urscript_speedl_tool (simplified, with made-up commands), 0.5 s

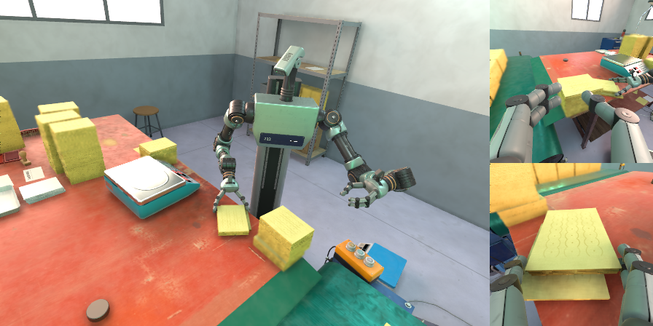R 5 787 939, 13 49 -86, -99 1 -15, 126, tips 0 -77 144, 12 76 145, -12 77 145. L 426 550 764, -93 25 -28, -29 0 96, 30, tips 0 24 146, 12 -23 147, -12 -23 147. Camera 1591, 4 50 87, 100 -9 0

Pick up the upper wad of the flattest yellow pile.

right: speedl(in_tool([-0.004, 0.004, 0.003, 0.00, 0.00, 0.00]), a=5)
right: rq_move(39)
right: set_thumb([0.000, 0.031, 0.009])
right: set_index([0.000, -0.030, 0.007])
right: set_middle([0.000, -0.028, 0.007])
left: speedl(in_tool([0.000, 0.000, 0.000, 0.00, 0.00, 0.00]), a=5)
left: rq_move(193)
left: set_thumb([0.000, 0.000, 0.000])
left: set_index([0.000, 0.000, 0.000])
left: set_middle([0.000, 0.000, 0.000])
